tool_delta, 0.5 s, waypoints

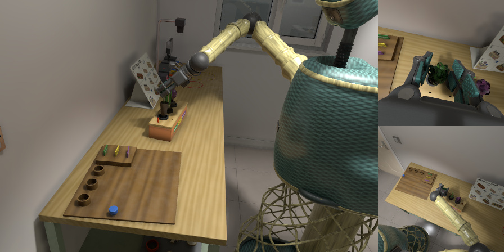R -86 497 1294, -69 70 17, 24 -1 97, 48. Base. Camera 735, 4 47 88, 100 -8 0

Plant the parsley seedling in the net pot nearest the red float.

R470499535500500500499 B500500500
